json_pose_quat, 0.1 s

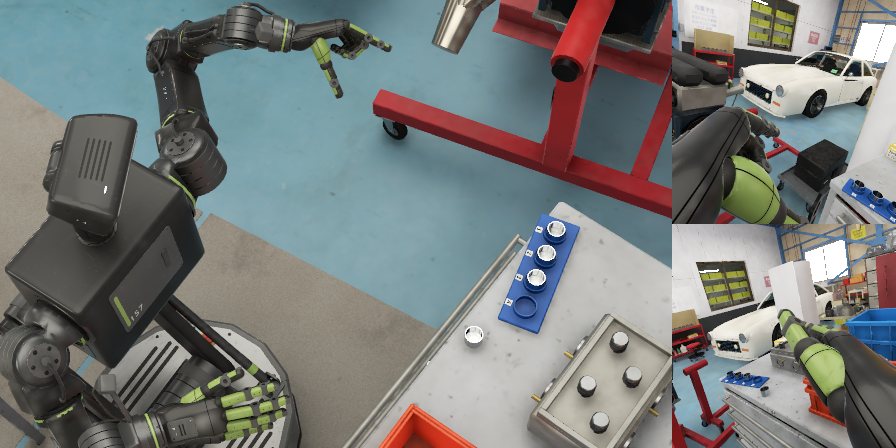R 359 -85 1175, 0 87 -48, 88 23 41, 29, tips 60 101 75, 26 138 103, 4 152 104, -18 142 100, -38 118 91. L 219 504 1203, 82 -8 -56, -31 -89 -33, 72, tips 15 12 123, 15 -106 124, 6 -43 74, -10 -40 66, -21 -39 60. Camera 884 -449 2719, -31 38 -87, 84 55 -5
{"right": {"position": [0.359, -0.085, 1.175], "rotation": [0.260, -0.444, -0.738, -0.436], "gripper": 0.029, "thumb": [0.060, 0.101, 0.075], "index": [0.026, 0.138, 0.103], "middle": [0.004, 0.152, 0.104], "ring": [-0.018, 0.142, 0.100], "little": [-0.038, 0.118, 0.091]}, "left": {"position": [0.219, 0.504, 1.203], "rotation": [0.074, -0.856, 0.223, -0.461], "gripper": 0.072, "thumb": [0.015, 0.012, 0.123], "index": [0.015, -0.106, 0.124], "middle": [0.006, -0.043, 0.074], "ring": [-0.010, -0.040, 0.066], "little": [-0.021, -0.039, 0.060]}}

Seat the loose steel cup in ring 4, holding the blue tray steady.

{"right": {"position": [0.358, -0.085, 1.174], "gripper": 0.000, "thumb": [0.051, 0.090, 0.089], "index": [0.028, 0.122, 0.115], "middle": [0.005, 0.067, 0.119], "ring": [-0.014, 0.082, 0.121], "little": [-0.036, 0.092, 0.104]}, "left": {"rotation": [0.074, -0.856, 0.223, -0.460], "gripper": 0.071, "index": [0.016, -0.106, 0.124]}}
